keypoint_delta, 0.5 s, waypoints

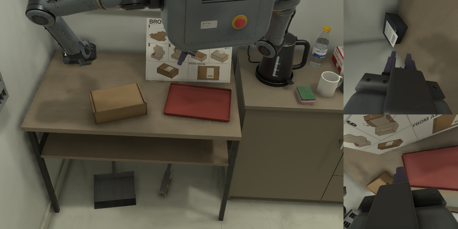R 58 1048 1483, -32 95 7, 92 33 -21, 0. L -412 1056 1519, -36 61 70, 19 79 -59, 28. Base. Camera 1202, 1 68 73, 100 -2 0

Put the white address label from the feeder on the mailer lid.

R500500501 L445559545499470533519462525 B500500500
